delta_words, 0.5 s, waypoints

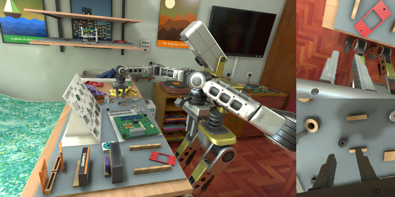R -175 481 1218, 1 100 -1, 93 0 36, 36. L 198 352 583, 0 100 0, -29 0 96, 26. Base. Camera 558, 3 36 93, 100 -8 0

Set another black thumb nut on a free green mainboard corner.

R left 8 down 15 away 8 ccw 7 L right 0 close 1 B500500500
